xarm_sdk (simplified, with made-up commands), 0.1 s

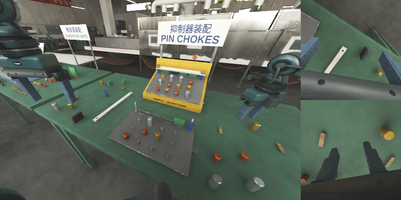R 458 -353 939, 2 0 -100, 24 -97 0, 44. L 340 327 1060, 0 0 -100, 0 100 0, 110. Base. Head 6 34. Camera 117 9 1226, 82 8 -57, 10 -99 0
right.set_servo_cartesian([458.2, -352.8, 939.2, -180.0, -0.9, 14.0])
right.set_gripper_position(341)
left.set_servo_cartesian([340.4, 326.7, 1059.9, -180.0, 0.0, 180.0])
left.set_gripper_position(850)
base.move(0.0, 0.0, 0.0)
head.move(5.8, 34.5)

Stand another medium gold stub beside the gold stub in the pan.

right.set_servo_cartesian([467.5, -403.1, 932.2, -180.4, 0.1, 11.5])
left.set_servo_cartesian([340.4, 326.6, 1059.9, -180.0, 0.0, 180.0])
base.move(0.0, -0.1, 0.0)
